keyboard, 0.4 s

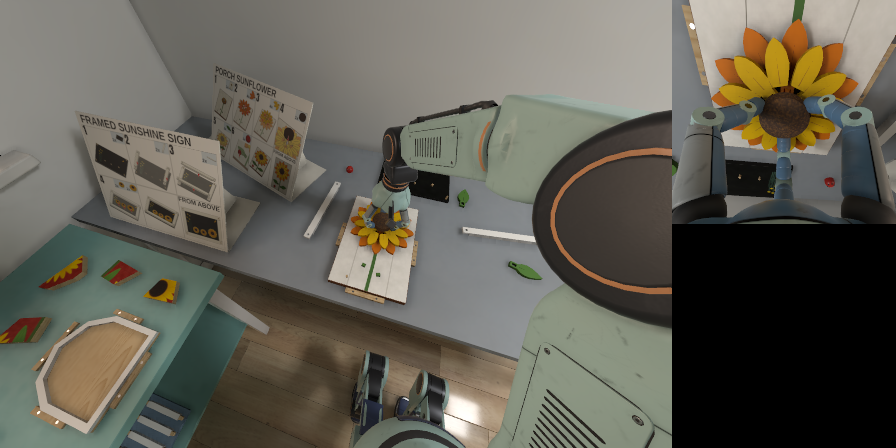R 134 521 365, 0 100 1, -78 0 63, 50, tips 0 -33 146, 29 17 146, -29 16 146. Base. Camera 574, 0 83 56, 100 0 0

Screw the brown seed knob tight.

> e48 j1 x15
